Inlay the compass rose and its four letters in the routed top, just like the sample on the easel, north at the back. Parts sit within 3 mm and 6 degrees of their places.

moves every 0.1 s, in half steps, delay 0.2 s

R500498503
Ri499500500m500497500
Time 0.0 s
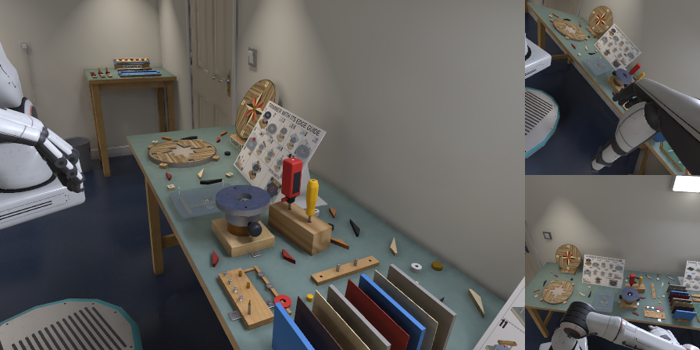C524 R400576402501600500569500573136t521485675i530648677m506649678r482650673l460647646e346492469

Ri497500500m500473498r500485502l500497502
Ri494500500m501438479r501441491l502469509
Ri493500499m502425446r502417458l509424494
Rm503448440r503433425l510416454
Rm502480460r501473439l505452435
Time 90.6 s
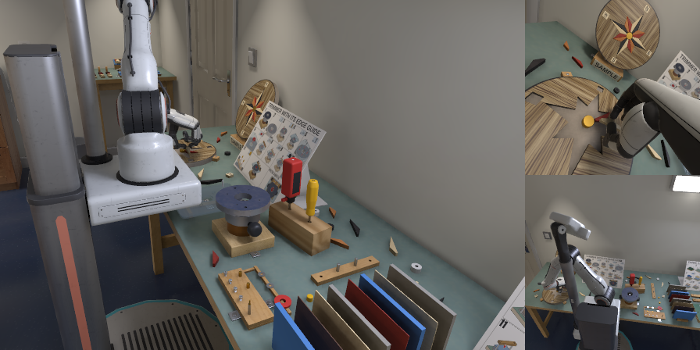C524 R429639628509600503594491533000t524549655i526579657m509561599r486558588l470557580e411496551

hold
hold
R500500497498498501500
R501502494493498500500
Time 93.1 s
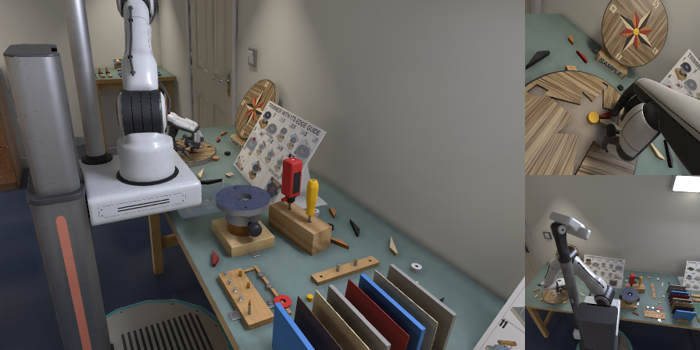C524 R429643628508600499594493534011t524543655i525589656m509561602r486558590l469556582e411498554

R479486532500488500500i500499500
R466494549500482500500r500499501
R455498561503476500500
R448498573503472500500m500501501
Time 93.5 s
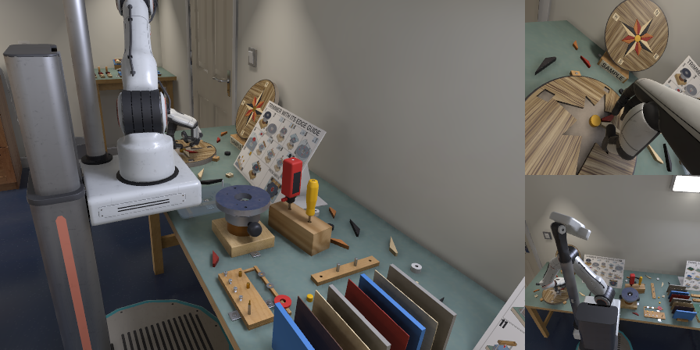C524 R426640632508600499592493539011t524543655i525590656m509561605r486557593l470556584e411497553

R445498578503470500500
R441498583504468502500
R439498587504466502500
R439498587504466502500
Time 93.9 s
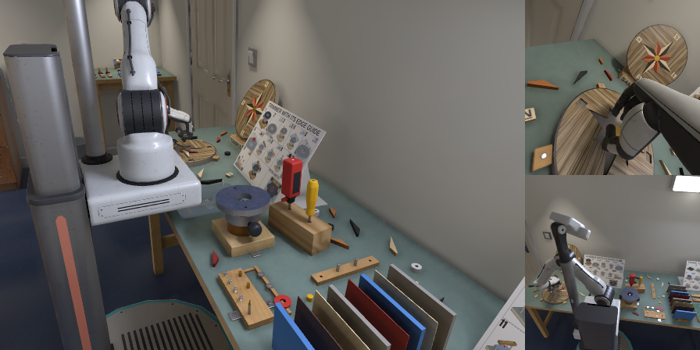C524 R416640648509600501582492556011t524543655i525590657m509562605r486557593l470556585e407502558

R442498585504468502500
R446498579505470504500
R453500569505474504500
R459502560505476504500
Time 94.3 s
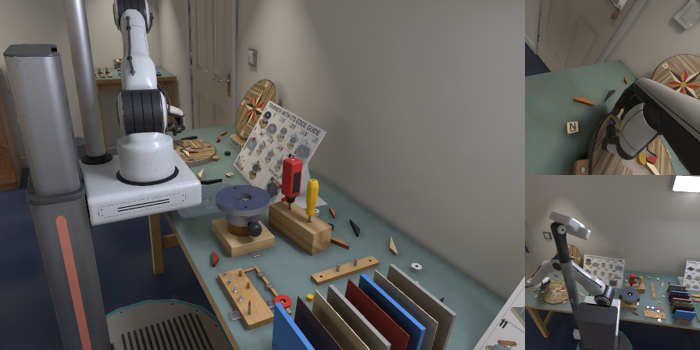C524 R402640667507600504566492575012t524543655i525590657m509562605r486557593l470556585e404509563

R467506547504482502500
R475510534504486502500
R487512519
R494512509502496503500
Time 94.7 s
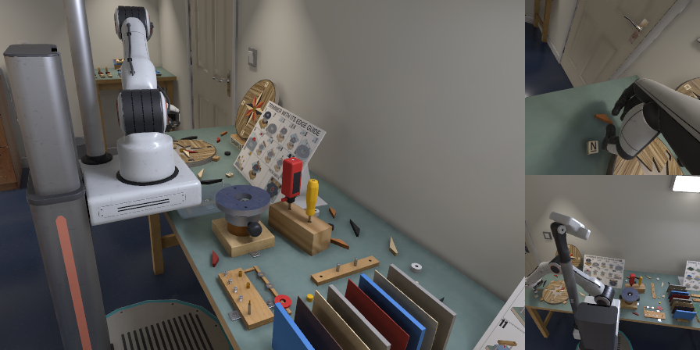C524 R393641680505600506553492585012t524543655i525590657m509562605r486557593l470556585e403516568

R500506503501498502500
hold
hold
hold
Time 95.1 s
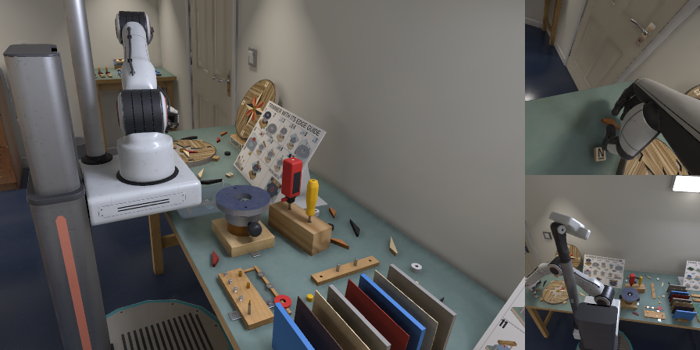C524 R390643683504600507549492587012t524543655i525590657m509562605r486557593l470556585e402519570

R514506502
R526512509503500500500
R520516508
R508516501
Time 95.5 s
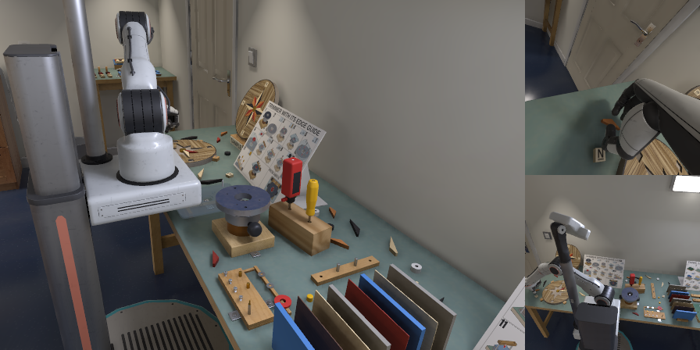C524 R391644684504600507549491587012t524543655i525590657m509562605r486557593l470556585e403519570

R502514499
R500508497
R500502497
hold
